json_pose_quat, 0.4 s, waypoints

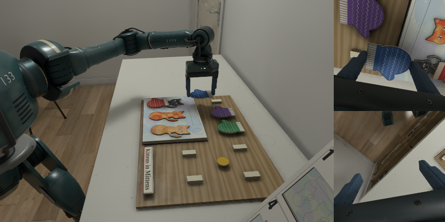R 312 -163 1133, 0 0 -100, 0 100 0, 110. L 399 564 876, 1 1 -100, -82 -57 -1, 83. Base. Camera 708 -182 1290, -45 72 -53, 86 51 -3
{"right": {"position": [0.312, -0.163, 1.133], "rotation": [0.001, 0.000, -1.000, 0.000], "gripper": 0.110}, "left": {"position": [0.399, 0.564, 0.876], "rotation": [0.004, -0.885, 0.466, -0.002], "gripper": 0.083}, "base": [0.000, 0.000, 0.000]}

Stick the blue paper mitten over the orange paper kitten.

{"left": {"position": [0.319, 0.443, 0.870], "rotation": [0.002, -0.887, 0.462, 0.002], "gripper": 0.075}}
